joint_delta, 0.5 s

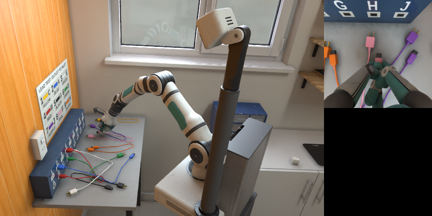R joints 11 49 80 40 37 65, 778 -39 33, 39 31 -87, -18 -90 -41, 15, tips 0 24 108, -22 9 82, 11 10 146, 4 -7 129, -10 -7 145. Torso joints 672. Base. Camera -285 824 944, 51 -71 -48, -80 -60 5

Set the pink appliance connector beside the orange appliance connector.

R468400680637428226500t500504493i503498512m486486488r505496493l514511490 B500500500
